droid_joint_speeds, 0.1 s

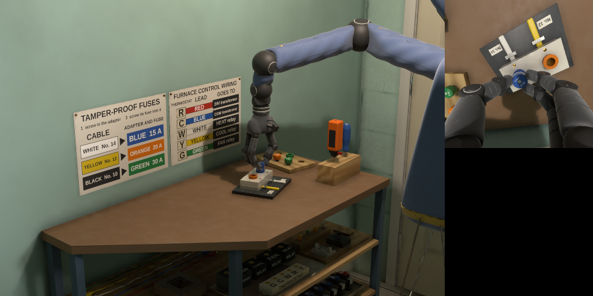R joints 103 12 -102 94 -80 12 93, 758 80 84, 0 0 -100, 20 98 0, 20, tips 0 -22 177, 15 21 178, -15 19 178. Torso joints 637. Camera -669 1781 808, 66 -69 -29, -73 -69 -1

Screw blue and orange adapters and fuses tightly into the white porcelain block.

[0.16, 0.01, -0.20, 0.04, 0.23, 0.19, 1.65, 0.97, 0.000, 0.000, 0.000, 0.000, 0.000, 0.000, 0.000, 0.000, 0.000, -0.012]
